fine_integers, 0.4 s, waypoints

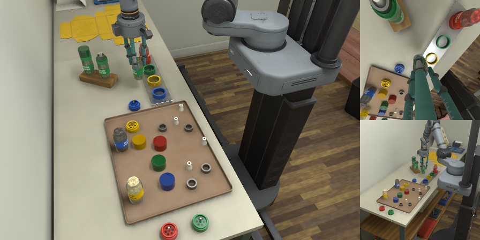R 466 -232 131, 0 0 -100, -31 -95 0, 45. Base. Camera 588 718 766, -21 -67 -71, -95 31 0
46610,-23204,13099,-31024,4868,56,4487,0,0,0

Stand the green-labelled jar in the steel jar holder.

41628,-30950,12268,-30493,7626,34,3564,0,-10,0
